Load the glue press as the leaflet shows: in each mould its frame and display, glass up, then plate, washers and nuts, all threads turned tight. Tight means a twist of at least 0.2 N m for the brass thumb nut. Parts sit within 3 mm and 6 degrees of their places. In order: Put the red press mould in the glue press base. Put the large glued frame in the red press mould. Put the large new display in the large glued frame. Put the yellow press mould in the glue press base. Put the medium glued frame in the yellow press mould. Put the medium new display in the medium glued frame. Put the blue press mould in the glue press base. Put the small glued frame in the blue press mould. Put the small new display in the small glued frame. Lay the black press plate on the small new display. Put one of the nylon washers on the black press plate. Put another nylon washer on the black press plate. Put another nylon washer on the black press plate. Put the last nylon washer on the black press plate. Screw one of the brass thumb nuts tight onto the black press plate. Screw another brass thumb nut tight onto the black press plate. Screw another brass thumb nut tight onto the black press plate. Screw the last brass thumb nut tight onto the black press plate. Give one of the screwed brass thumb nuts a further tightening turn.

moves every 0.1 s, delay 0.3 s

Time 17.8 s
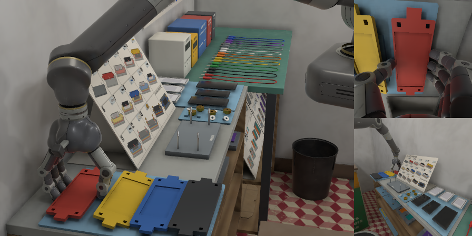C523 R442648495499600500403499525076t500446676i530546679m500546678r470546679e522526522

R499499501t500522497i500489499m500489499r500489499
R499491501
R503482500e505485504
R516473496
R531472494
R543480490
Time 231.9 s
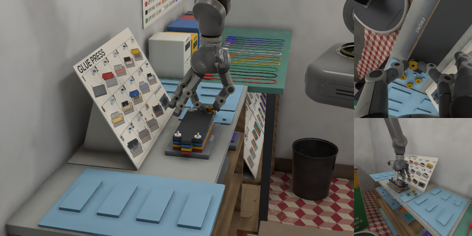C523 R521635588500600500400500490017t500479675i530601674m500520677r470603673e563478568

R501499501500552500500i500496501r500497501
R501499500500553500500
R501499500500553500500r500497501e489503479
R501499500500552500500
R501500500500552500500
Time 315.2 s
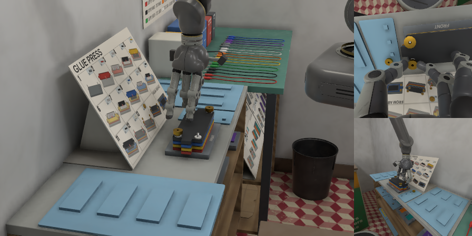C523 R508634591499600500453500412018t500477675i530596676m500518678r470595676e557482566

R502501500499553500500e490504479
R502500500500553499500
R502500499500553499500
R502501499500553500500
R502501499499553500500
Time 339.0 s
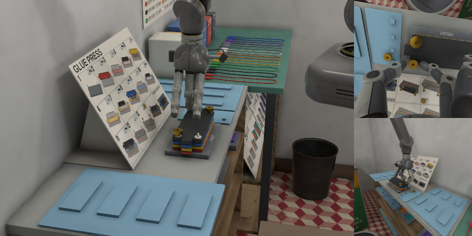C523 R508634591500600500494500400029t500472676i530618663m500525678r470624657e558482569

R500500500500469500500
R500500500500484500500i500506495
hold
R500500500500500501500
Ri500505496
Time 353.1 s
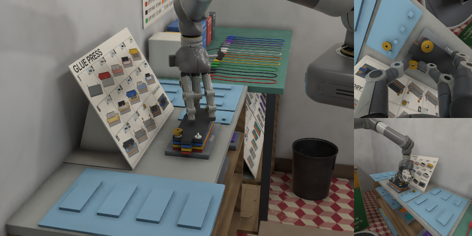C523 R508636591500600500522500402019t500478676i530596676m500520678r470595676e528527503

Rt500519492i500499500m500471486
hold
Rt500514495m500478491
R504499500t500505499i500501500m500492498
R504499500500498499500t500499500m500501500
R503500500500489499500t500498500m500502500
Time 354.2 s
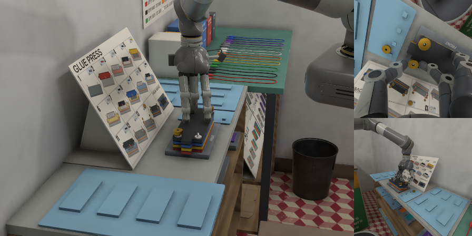C523 R508636591499600500523500403025t500475676i530596676m500523678r470595676e528527502

R501499500500452500500i500521487r500520488
R500499500500453500500i500516489r500517488
R500500500501453500500i500512490m500501500r500513490
R500500500501454500500i500508494m500502501
R500500500500462500500
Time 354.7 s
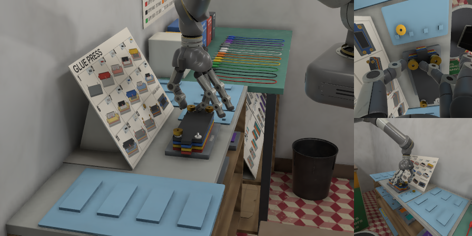C523 R508636591499600499592500460028t500473676i530613666m500524677r470612666e530514510

R500500500500473500500i500503498r500502498
R500500500500486500500i500501499r500502499
R500499500500496500500i500501499r500502499
hold
Ri500503497
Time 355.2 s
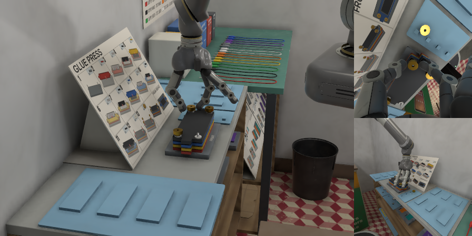C523 R508636591500600500596500529029t500473676i530624658m500526678r470623658e534504519

Rt500504500i500502498m500495500
R501500499500501500500
R501500499500502500500t500504500m500494500
R501500500500503500500t500501500i500503497m500494500
R501501500500505500500t500506498i500502498m500489496r500499501
R500501500500512500500t500514494i500498501m500478490r500495504e496508493
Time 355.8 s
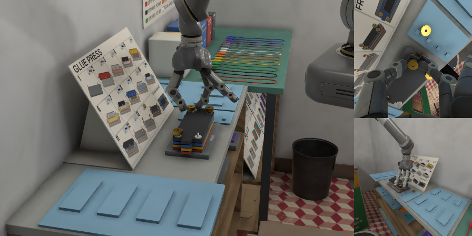C523 R508636591500600500595500530024t500475676i530622660m500523678r470624657e534504519

R500500500500520500500t500521491i500495504m500470485r500491507
R500500500500524500500i500493505r500492506
R500500500500523500500t500521492i500495504m500470486r500492506
R500500500500514500500i500497502r500492505
Ri500499500r500492505
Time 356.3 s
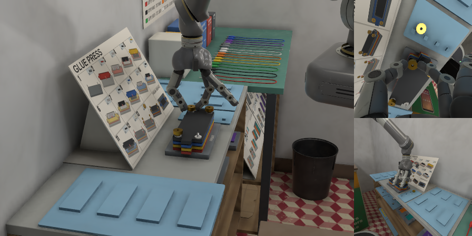C523 R508636591500600500599500511020t500477675i530616664m500520678r470619662e533506516

Rm500470486r500492505
Ri500496502r500492505
R500499499499501501500i500493504r500492505
R500499499499509501500i500492504r500491504
R500500499500518500500
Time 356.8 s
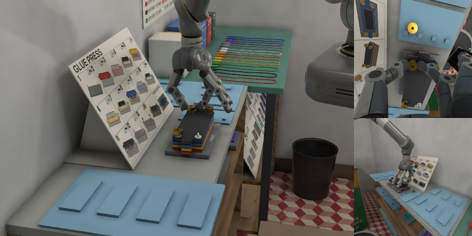C523 R508636592500600501599500489018t500478675i530608670m500519678r470607670e532509514

R500500498500522500500i500495502r500495502
R500500499500521500500i500494502
R500500500500513500500
hold
hold
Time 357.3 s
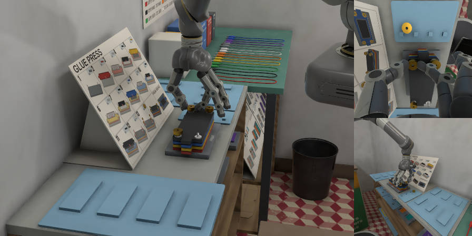C523 R508636591500600500594500466018t500478675i530599674m500519678r470596675e531512512

R500499501t500515494m500477490
R500498500t500505498m500492497
R500497500t500499500m500501500
R501495500t500498500m500502500
R501491500t500497500m500502500
R501490502t500496500m500503500
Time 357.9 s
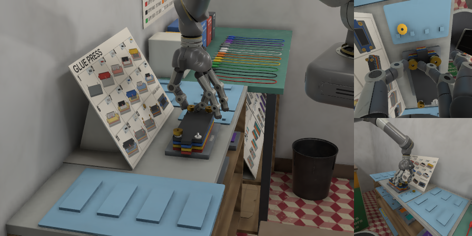C523 R508636591500600500590500456019t500478675i530594676m500520678r470595676e531514511

R501492510t500496500i500513493m500505500r500514493
R500495517500497500500i500522488r500520489
R500498516500488500500t500498500m500503500r500520488
R501500513500479500500i500513492r500516489
R501500512500470500500i500511492r500511491e501490520
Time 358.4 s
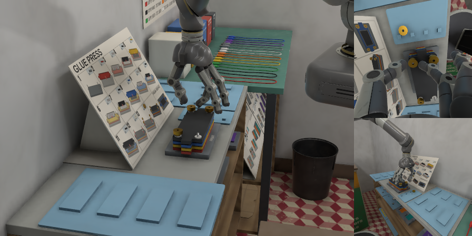C523 R508632593500600500590500456028t500473675i530596675m500524678r470598675e532511511

R501499513500461500500t500499500r500507494e503487524
R501500515500456500500i500506495
R501501515500454500500r500502498
R501502514500453500500
R501502513500453500500
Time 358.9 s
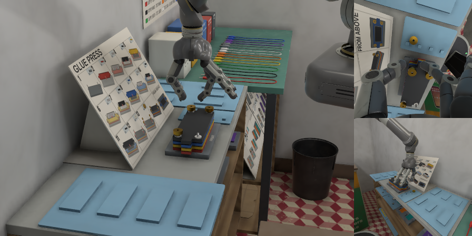C523 R509631601500600500600500502032t500471675i530623659m500527678r470622659e532506523

R501504513500456500500
R501506512500461500500
R500507509500469501500
R500508506500478501500
R501513503501489500500
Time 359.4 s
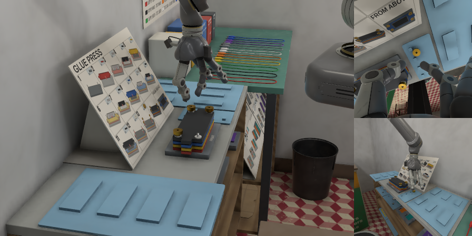C523 R509633609500600500560500580033t500471675i530624657m500527678r470624657e535498540

R501517502
R500513501500500500500
hold
hold
hold
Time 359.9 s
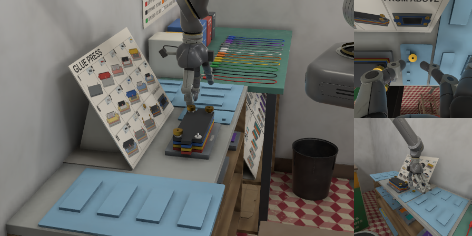C523 R510639612500600500528500596033t500471675i530625657m500527678r470624657e535499548

R500508499e495507499
R499516499
R499517499500501500500
R500513500
R501507500
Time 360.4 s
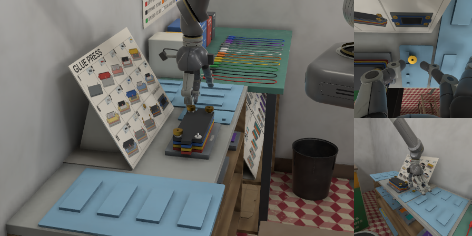C523 R510642612500600500528500596033t500471675i530625657m500527678r470624657e534501548

hold
R500500500
hold
hold
hold
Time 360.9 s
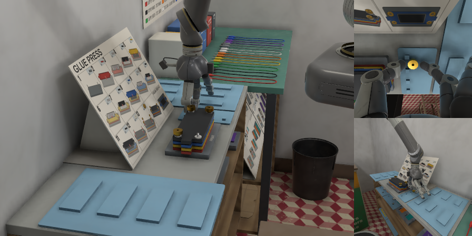C523 R509648612500600500529500596033t500471675i530625657m500527678r470624657e531504550

Rt500504500m500495500
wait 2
Rt500504500m500495500
Rt500504500
hold
Rt500501500m500496499
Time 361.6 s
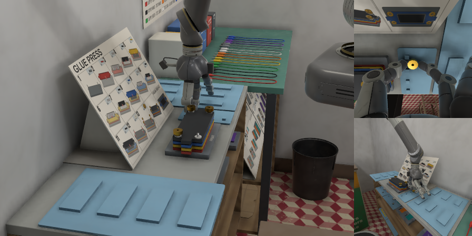C523 R509648612500600500529500596025t500474675i530625657m500522678r470624657e531504550

Rt500506498i500497502m500488495r500495504
Rt500511496i500493506m500480492r500493506
Rt500513495i500493506m500479491r500492506
R500495500t500514495i500492506r500492506
R500485500i500492506m500480492r500492506
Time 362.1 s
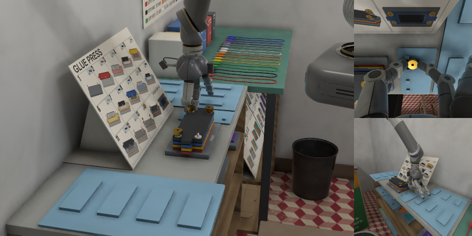C523 R509648612500600500529500596020t500476676i530622659m500519677r470622659e532504550

R500480500500494500500i500492506r500492505
R500481500500486500500i500492505r500492505
R500481498500477500500i500492505r500492505
R501478495500467499500r500492505
R501477491500460499500i500494503r500492504
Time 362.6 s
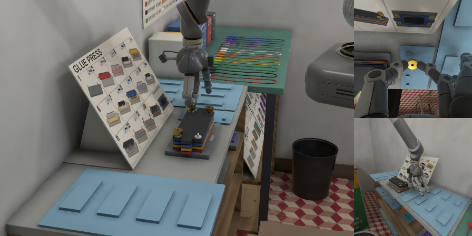C523 R509641612500600500522500597018t500477675i530611668m500519677r470610668e534501549

R500478485499456500500i500495503r500491504
R501482481499453500500i500495502r500493503
R502488479500453499500i500496502
R501492477500453499500e516487499
R500495477500453500500i500496502e514489500
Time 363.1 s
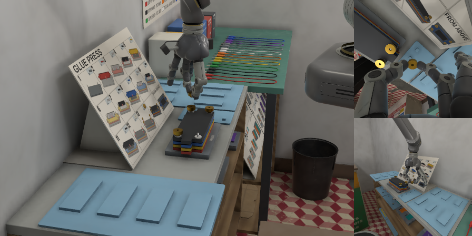C523 R509630606499600500452500588018t500477675i530601674m500519677r470597675e545488551

R500498477500453500500
R501499478500453499500
R501500478499454499500
R501500477499454500500
R501500478500453500500
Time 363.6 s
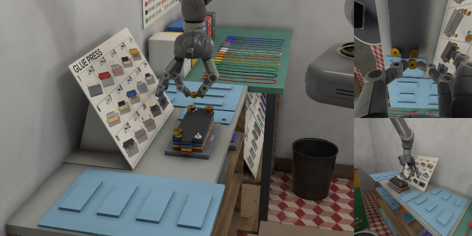C523 R510626593500600500401500513018t500477675i530596676m500519677r470595676e555480552

R501500478500453500500
R501499478500453500500
R501500478500453500500
R501500477499454500500e505497501
R501500477499454500500
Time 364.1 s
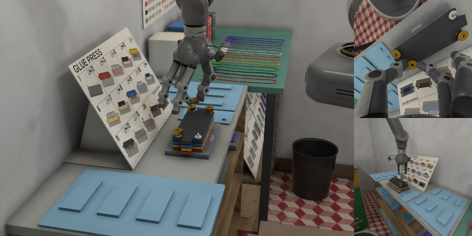C523 R510626581500600500430500429018t500477675i530595676m500519677r470595676e561477554

R501500476500453500500
R501500476500453500500
R501500475500454500500
R501500473500453500500
R501500473500455500500
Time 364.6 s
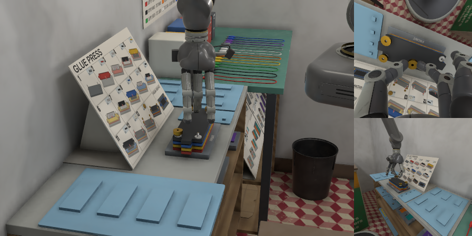C523 R511626568500600500515500401018t500477675i530595676m500519677r470595676e564475556

R501501474500459500500
R501502477499466500500
R500503481499474500500
R500506484500484500500
R501511487500494500500
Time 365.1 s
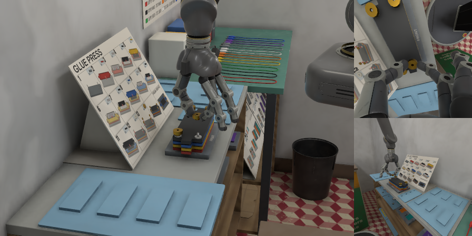C523 R511627553500600500585500447018t500477675i530595676m500519677r470595676e565474557

R501510491
R500505497
hold
hold
hold
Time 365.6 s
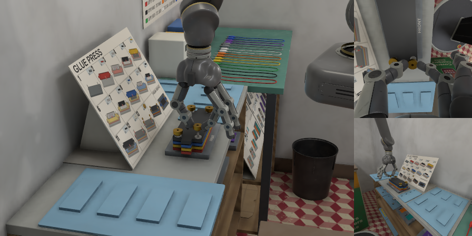C523 R511631546500600500594500465018t500477675i530595676m500519677r470595676e561476556

R501500499t500514495m500481493
R501501499500499500500
R501502500
R501502500
R501503500
R500505500
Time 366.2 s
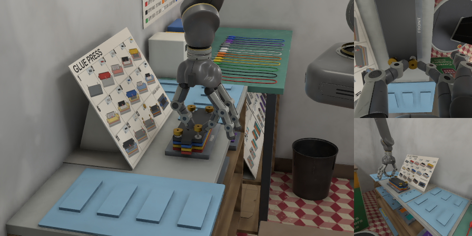C523 R511631546500600500594500466018t500478675i530595676m500519678r470595676e561477556

R500506500e495503496
R500506500
hold
hold
R501501500500513500500
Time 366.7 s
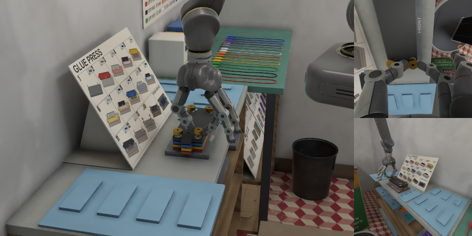C523 R511634546500600500594500466018t500478675i530595676m500519678r470595676e559478555

R501501500500527500500
R501500499500540500500
R501501499500549500500
R501501500500553500500
R501500500500554500500
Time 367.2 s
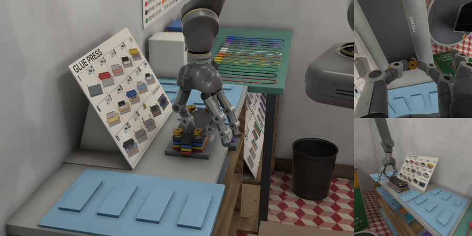C523 R511634546500600500581500441018t500478675i530595676m500519678r470595676e558478553

R501501499500554500500e498500478
R501501499500554500500
R501500499500554499500
R501501500500554499500
R501501499500554500500
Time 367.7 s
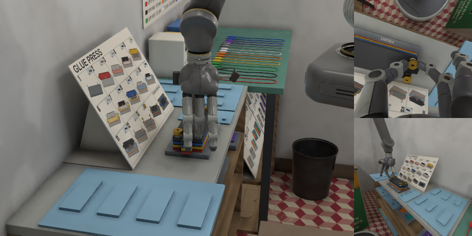C523 R511634546500600500492500400018t500478675i530595676m500519678r470595676e557477544

R502500499500554500500
R502501499500554500500e499503476
R502501499500554500500
R502500499500554499500
R502501499500554499500
